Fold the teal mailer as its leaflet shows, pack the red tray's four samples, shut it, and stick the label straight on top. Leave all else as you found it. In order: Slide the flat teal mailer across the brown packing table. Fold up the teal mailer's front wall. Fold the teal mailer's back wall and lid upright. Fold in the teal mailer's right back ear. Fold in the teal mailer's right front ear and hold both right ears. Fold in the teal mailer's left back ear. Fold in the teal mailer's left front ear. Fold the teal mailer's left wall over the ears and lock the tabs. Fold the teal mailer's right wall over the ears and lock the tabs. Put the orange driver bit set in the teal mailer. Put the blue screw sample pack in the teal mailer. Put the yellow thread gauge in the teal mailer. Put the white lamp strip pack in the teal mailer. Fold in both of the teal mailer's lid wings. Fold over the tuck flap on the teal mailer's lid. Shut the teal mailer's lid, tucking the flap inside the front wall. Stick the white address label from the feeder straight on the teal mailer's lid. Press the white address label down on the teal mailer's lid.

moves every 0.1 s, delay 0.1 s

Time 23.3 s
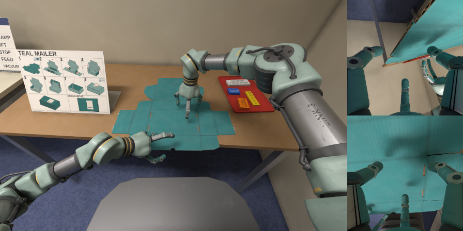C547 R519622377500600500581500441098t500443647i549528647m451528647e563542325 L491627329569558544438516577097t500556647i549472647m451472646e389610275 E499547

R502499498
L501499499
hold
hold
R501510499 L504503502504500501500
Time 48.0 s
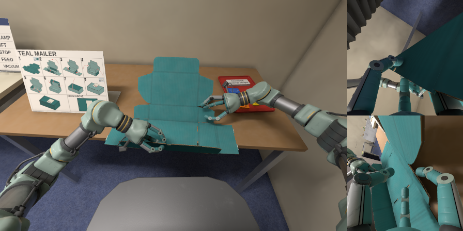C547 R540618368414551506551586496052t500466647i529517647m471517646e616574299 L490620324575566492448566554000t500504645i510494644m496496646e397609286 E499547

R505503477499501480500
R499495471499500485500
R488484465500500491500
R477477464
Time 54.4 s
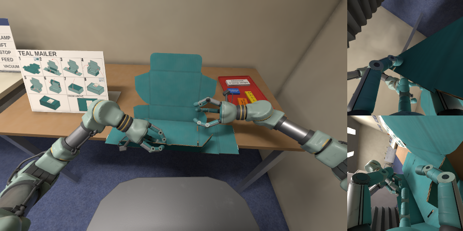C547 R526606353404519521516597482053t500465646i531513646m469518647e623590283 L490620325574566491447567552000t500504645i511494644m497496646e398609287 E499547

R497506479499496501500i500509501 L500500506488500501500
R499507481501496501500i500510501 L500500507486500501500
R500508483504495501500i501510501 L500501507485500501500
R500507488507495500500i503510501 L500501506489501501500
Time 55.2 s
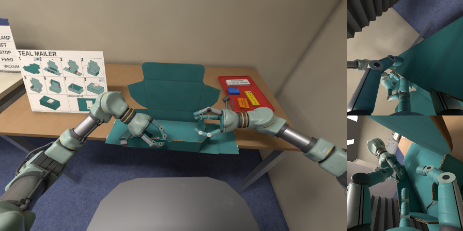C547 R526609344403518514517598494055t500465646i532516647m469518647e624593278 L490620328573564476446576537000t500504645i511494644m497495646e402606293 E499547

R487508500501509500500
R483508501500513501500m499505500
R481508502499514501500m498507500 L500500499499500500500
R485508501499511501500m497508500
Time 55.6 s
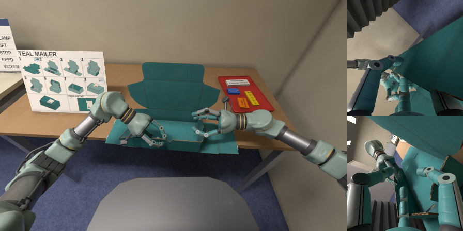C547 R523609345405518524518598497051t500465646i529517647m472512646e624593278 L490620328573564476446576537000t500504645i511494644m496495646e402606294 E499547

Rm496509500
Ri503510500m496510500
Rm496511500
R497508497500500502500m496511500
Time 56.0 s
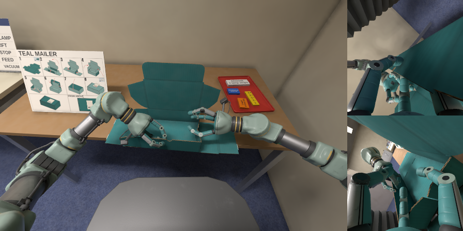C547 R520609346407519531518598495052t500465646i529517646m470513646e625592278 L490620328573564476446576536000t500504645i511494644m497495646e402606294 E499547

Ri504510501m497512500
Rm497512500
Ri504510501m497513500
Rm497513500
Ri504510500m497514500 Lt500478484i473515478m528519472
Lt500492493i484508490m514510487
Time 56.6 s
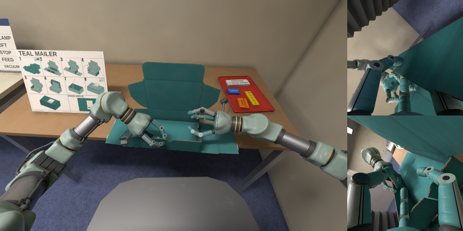C547 R520609346407519531518598494054t500465646i530518647m469516646e625592278 L490620328573564476446576536000t500504645i511494644m496495646e402606294 E499547

Ri504510500m497514500 Lt500509500i499500500m495499498
Lt500515502i505496502m487495501
R498509498 Li506496502
Ri505509500m497514499 Lt500511502i506496502
Lt500504501i503498501
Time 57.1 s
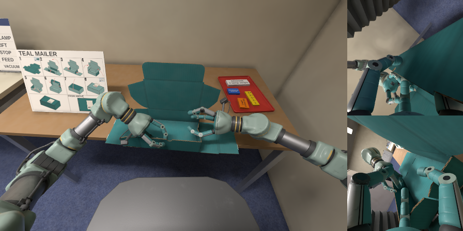C547 R520609346407519531518598494054t500465646i530518646m470517647e625591279 L490621328573564476446576536018t500518646i515491646m486492646e402606294 E499547

Ri505509501 L500499500t500501500
Rm496514500 L497494501503501502500t500501500i502499500m497498500
L491484501509504506500
L483475503514507509500t500504500i504498500m495497500
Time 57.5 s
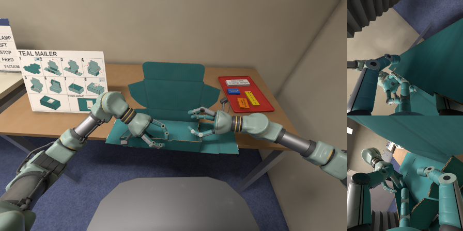C547 R520609346407519531518598493055t500465646i531518647m469518646e625591279 L490620328572565476445575537025t500521647i518490647m483490647e402605295 E499547

L478471504516508511500
L474476506517508512500t500506500i505497500m495497500
L469483508517508512500
L465490510517509513500t500506500i505497500m495497500
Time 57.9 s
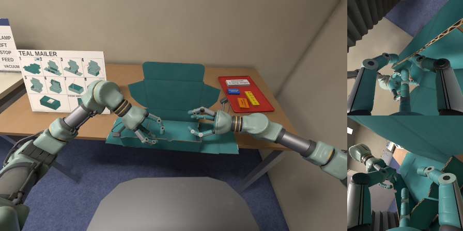C547 R520609346407519531518598493055t500465646i531518647m469518647e625591279 L482612330562577483441559555035t500526647i522487647m478487647e396593299 E499547

L462494512517509512500
L461495513517509512500t500505500i505497500m495497500
Ri504508500 L461496513517508512500
L461496513517508513500t500505500i505497500m495497500
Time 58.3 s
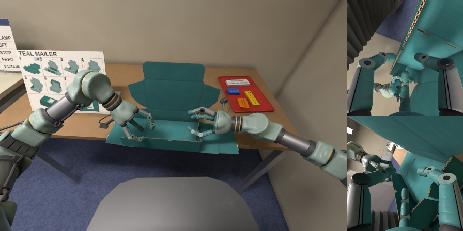C547 R520609346407519531518598493055t500465646i531518647m469518647e625591279 L470610334550587494441539571046t500531647i527485647m473484647e388583298 E499547

Rm497513499 L462496514517508513500t500504500
L466499517517509513500
Ri505508501 L474505522518509512500
Rm497513500 L481510526518509512500
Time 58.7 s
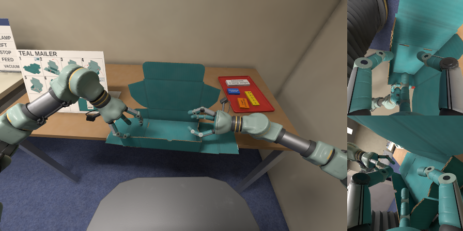C547 R520609346407519531518598493055t500465646i530518647m469518646e625591279 L458610339538592506443518580055t500536647i531482647m469482647e383578295 E499547

L487514529518508512500
L489516530517508512500
R498508497 L490517530517508512500
L491517532517508512500
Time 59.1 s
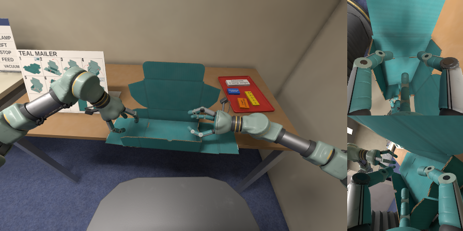C547 R520609346407519531518598493055t500465646i531518647m469518647e625591279 L453614349527594522451494587056t500536647i531482647m469482647e382576295 E499547

L492517534515507511500
Ri503508500 L500515534511504508500
R499508497m498512499 L511513532506500503500
L526508523503497500500
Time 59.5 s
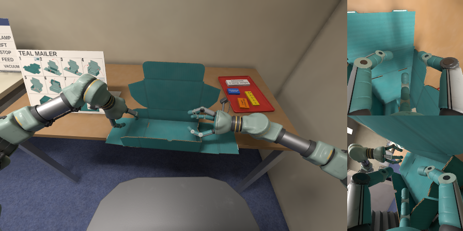C547 R520609346407519531518598493056t500465646i532518647m469518647e625591279 L450620360518592536460473588056t500536647i531482647m469482647e384577297 E499547

L539504511501495498500
Ri502507500 L542499501499492497500
Rm497512500 L533497496498486494500
L521495495497481492500e514501510
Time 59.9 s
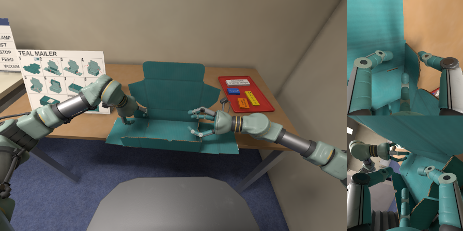C547 R520608346407519531518598493055t500465646i531518647m470518646e625591278 L460622366517591538456472585056t500536647i531482647m469482647e393580303 E499547

Rm497511500 L512496494496479491500e507501505
L508497493496478491500e504498504
L505499493496478491500e502498502
L504500492496478491500e500500500
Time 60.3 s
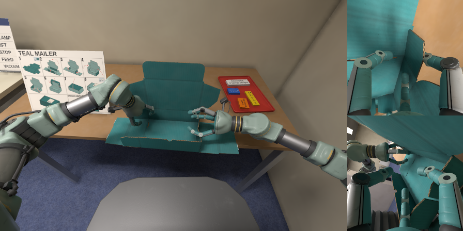C547 R520608346407519531518598493055t500465646i531518647m469518647e625591278 L466621364517591538436481574056t500536647i531482647m469482647e397580306 E499547

L503502492496478490500e499499499
L503503491496478490500e499501499
L503502492496478490500
L504501493496477490500m500501500e502504500
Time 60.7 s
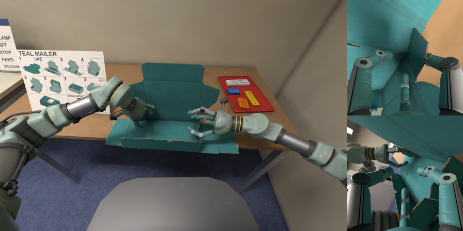C547 R520609346407519531518598493055t500465646i531518647m469518647e625591278 L467622361517591539418492556056t500537647i531482647m469481647e396580306 E499547

L504501493495477490500t500499500e502501501
Ri503506500m497510499 L505500493496477491500t500498499m499502500e502501501
L505500493496478491500e502499502
Ri503506501 L509500494496479491500m498503500e505499504
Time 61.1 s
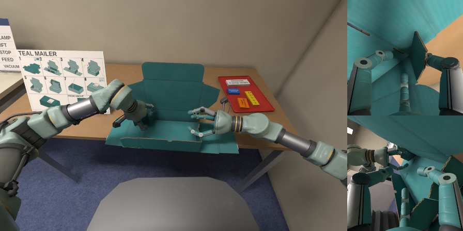C547 R520608346407519531518598493055t500465646i531518647m469518647e625591278 L468622359517591539406503533056t500537647i531482647m470481647e396581306 E499547

L514500494496482492500m497503500e509498507
Rm497511500 L522500494497485494500e514496511
L530500494498489495500t500499500e521494515
R498510497499500502500i501506500 L536500495499493497500m497499500e526490519
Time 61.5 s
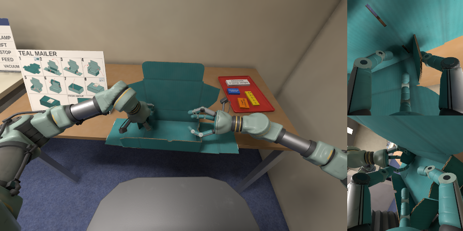C547 R521609346407519531518598494055t500465646i532518647m470518646e625591278 L474623357517591539401514510055t500536646i531482647m469484646e401579309 E499547

R498513497495500502500 L538499497499496498500e530490520
R498515497493500503500i500506500m497510500 L532499498m498498500
Ri501509500 L521499499
Lt500498500m498497501
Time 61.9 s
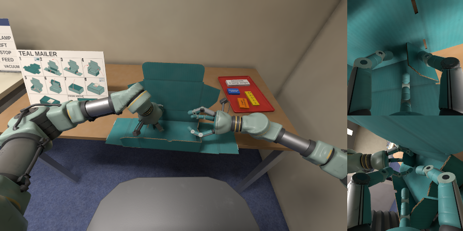C547 R520609346407520530517598489053t500465646i530512646m469518646e625591279 L485623356517591539401516505055t500536646i531482647m469484646e409577314 E499547

Ri503513501
Ri504514501
Ri504515501 Lm498498501
Ri505516501m497510500 L499496500
Ri505517501m497510501 L494479498m498498500
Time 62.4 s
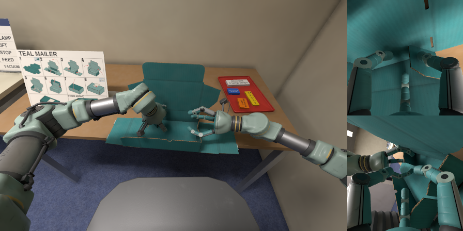C547 R521609346407520530517598488052t500465646i530511646m469518646e625591279 L486623356517591539401516505055t500535647i531482647m469483647e409577315 E499547

Ri505518501 L488460494m498498500
Ri506519501 L481451482499502501500
Ri506520501 L478455469496504502500m501500500
Ri506521501 L476469458490505503500t500501500m501501500
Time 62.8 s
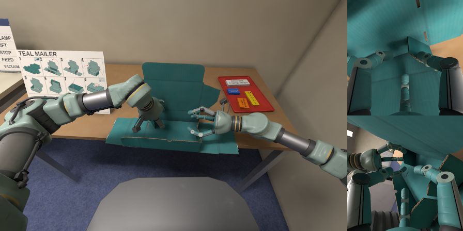C547 R520609346407520530517598488053t500465646i530511646m468518647e625591279 L483613354517591539401516505057t500535647i531482647m467481647e406571315 E499547

Ri506521501m499509499 L475482452484506503500m502501500
Ri506522501 L475494449480506503500
Ri506523500m500509499 L475501449479506503500
L476514455484504502500
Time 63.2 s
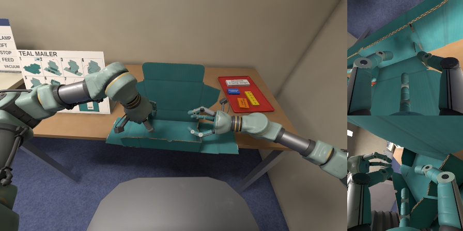C547 R520609346407520530517598488054t500465646i531512646m469518647e625591279 L475605339516596525401514509056t500536646i531482647m469481647e399564312 E499547

Ri505524500 L478527464490501501500
Ri505525500 L483539477
Ri505525500 L489542488498498500500
Ri505526499 L493531496500505501500
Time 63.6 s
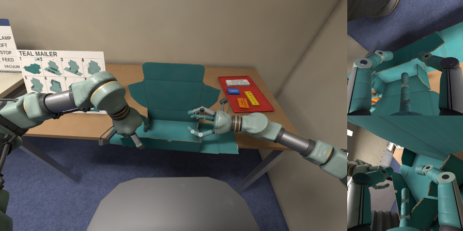C547 R520609346407520530517598489054t500465646i531514647m469519647e625591279 L468612326515598511401514510056t500536646i531482647m469481647e392568307 E499547

Ri504526499m499508500 L494517499502513501500
Ri504527499 L494505502503519502500
Rm499507500 L495501502503522502500
Ri504527498 L495500504503523503500
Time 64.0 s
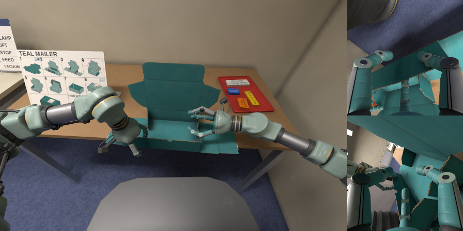C547 R520609346407520530517598490055t500465646i531515647m469519647e625591279 L465620325515598510404512524056t500536646i531482647m469481647e389572303 E499547

Ri504527498 L496500505504523503500
Ri504528498m500506500 L496499506504523503500
Ri504528498 L496499506504523502500
L497499507503523502500
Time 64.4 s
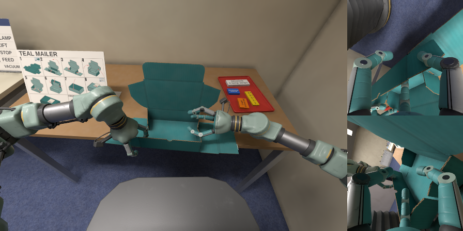C547 R520609346407520530517598490055t500465646i531516647m469519647e625591280 L464621326515598510411508546056t500536646i531482647m469481647e388570303 E499547

Ri504528498m500505500 L497499507503523502500
Ri504529498 L498498508503522503500m500501499
L498498509504522503500
Rm499504499 L499499509504523503500
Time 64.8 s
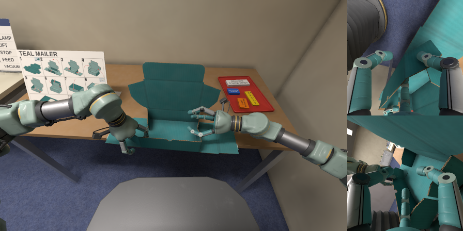C547 R520609347407520530517598491055t500465646i531516647m469519647e625591280 L463621328515598510426504567056t500535646i531482647m469482647e387567303 E499547

L500499509504523502500t500502501
L500499508503523502500
Ri504529497m499504500 L502498508503522502500
L508498507503520502500
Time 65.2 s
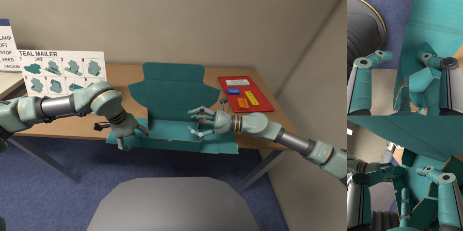C547 R520609347407519530518598491054t500465646i530517647m470518646e625591280 L463620331515598510449499586056t500536647i531482647m469482646e387564304 E499547

Ri504530497m498504501 L516499506503517502500t500501500e512492512
L525499503502513502500
Ri504530498 L531499501501509501500
R499517497500500502500 L535499499
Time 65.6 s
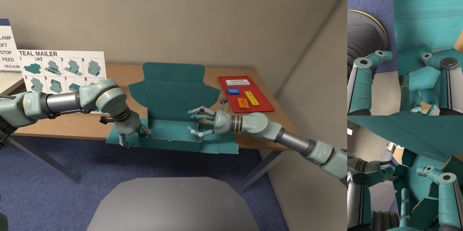C547 R520609346407520530518598491055t500465646i531517646m468519647e625591280 L468620333515598510466495594057t500537647i531482647m469482646e393562309 E499547

R499519497503500502500 L535499498501503500500t500499499
R499520497503500502500i504530498m500504500 L526499498
Rm500507500
Lt500499500m501498501
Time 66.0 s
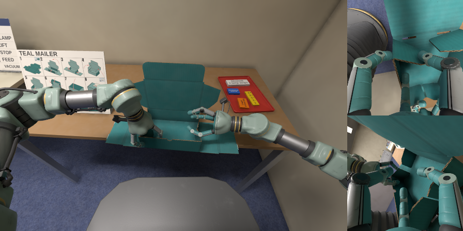C547 R520609346407519531518598496053t500465646i530519647m469513647e625592279 L477620333515598511469494595056t500537647i531482647m468483646e400562313 E499547

Ri506528498m499510500
Rm498511500 Lt500498500m500497501
Rm498512500
Rm498513500 L498493500497498498500m500496500
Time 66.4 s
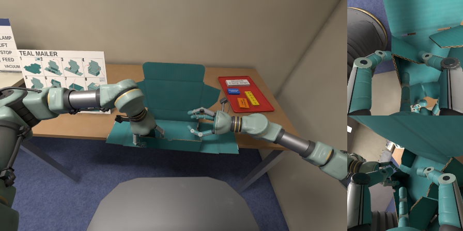C547 R520609347407519531519598496052t500465646i529518647m469512646e625592279 L478620333515598511469494595056t500536647i531482647m469484647e401563314 E499547

Rm498514500 L494481502493493494500
Ri507528498 L488471504489489490500
Rm498515500 L482467505487486488500
Ri508528498m497516500 L477471506486485487500m500501500
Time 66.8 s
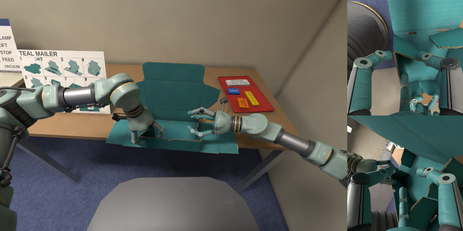C547 R520609347407519531519598496052t500465646i529518647m469512646e625592279 L476614333521598504462504592056t500536647i531482647m469480647e396561311 E499547

Rm497517500 L473478507486485487500m500502500
Rm497518500 L469485508486485487500
Ri509527498m497519499 L466489508486486487500t500501500
Rm497519499 L464492507487486487500
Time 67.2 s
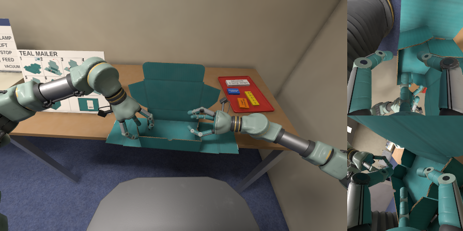C547 R520609347407519531519598496052t500465646i529518647m470514647e625592280 L469607335534594495450522584056t500535646i531482647m469481647e388562305 E499547

Rm497519499 L463494506487485487500
L464497504487485487500
Ri510526498m496519498 L465501501486485487500
L465505498486485487500
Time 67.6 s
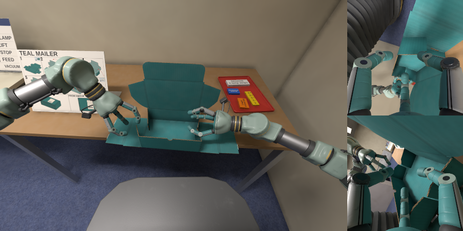C547 R521609347407519531519598495053t500465646i529519647m470516647e625592280 L456604337551585488441545567056t500536646i531482647m469482647e377566293 E499547

Rm496519498 L466508496486485487500
Rm495519499 L466510495486485487500
Ri511525498m494520499 L466511494486486487500
Ri511525499 L467513496486486487500
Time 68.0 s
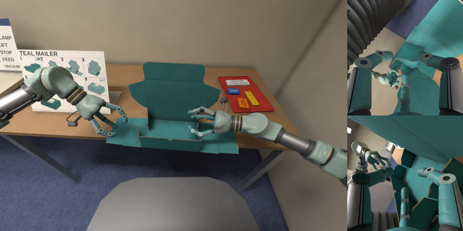C547 R521609347407520531519598495053t500465646i529519647m471517646e626591280 L446606335564576485439561551056t500536646i531482647m469482647e372569286 E499547

Ri511524499 L468515498486486488500
Ri512524499m494519499 L470519502486485488500
L471522504486485488500
Ri512523499m493519499 L472525506487485487500
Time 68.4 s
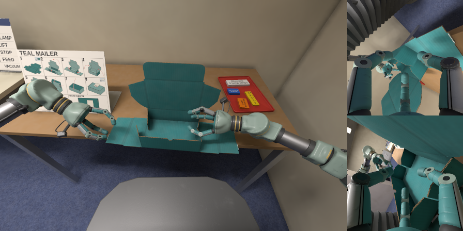C547 R521609347407520531519598494054t500465646i529519647m471518646e626591280 L434612335578561486444578527056t500536646i531482647m469482647e368573276 E499547

L472527507487485487500
L477523507489488489500
Ri512522499m493519499 L486514504
hold
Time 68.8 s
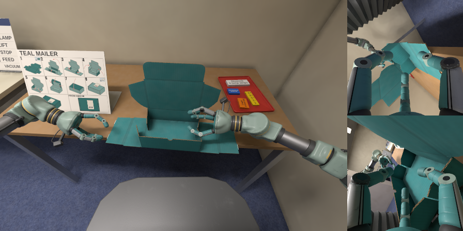C547 R521609347407520531519598494054t500465646i530519647m470518647e626591280 L426619337587549490452587508056t500536646i531482647m469482647e368577274 E499547

L500501501499499500500
Ri513522499
Ri513521499
hold
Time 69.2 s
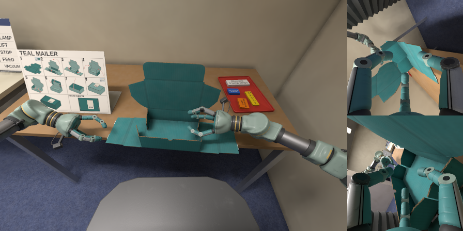C547 R521609347407520531519598494055t500465646i530519647m470518647e626591280 L424621337588547492454588505056t500536647i531482647m469482647e368578274 E499547

Rm493518498 L504497502
Ri513521499 L516489509
Ri513520499 L531479517
L543474521
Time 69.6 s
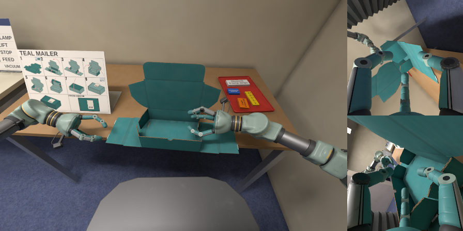C547 R521609347407520531519598494054t500465646i530519647m470518647e626591280 L427619339588547492454588505056t500536646i531482647m469482647e369578276 E499547

L549476518499499501500
Ri513520499m492519498 L551485507
L553494496
L553500489500500500500
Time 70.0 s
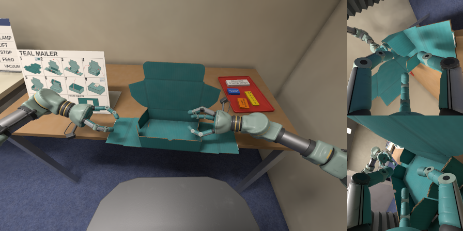C547 R521609347407520531519598494054t500465646i530518647m470518646e626591280 L440612343588547492453588504056t500536646i531482647m469482647e372578281 E499547

L552502487
L546502493
L539501500
L532500507
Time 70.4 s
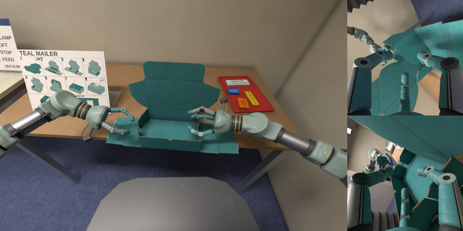C547 R521609347407520531519598494054t500465646i530518647m470518646e626591280 L458613340588547492453588504056t500536646i531482647m469482647e375582283 E499547

Ri513520499m491519499 L529500510
L527500509
L528500506
L528499503
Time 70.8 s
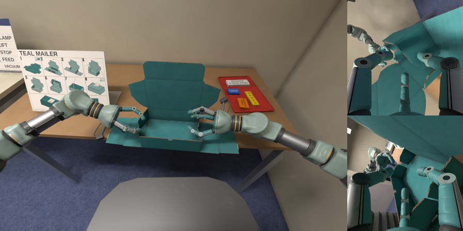C547 R521609347407520531519598494054t500465646i530517647m469518646e625591280 L468613342588547492453588504056t500536646i531482647m469482647e380585288 E499547

Ri506511500m496510500 L527499500
R499520496t500504499i496500499m504500499 L520499499t500499500
R500520496t500509498i489495497m512495497
Rt500501500i501505501m501504500
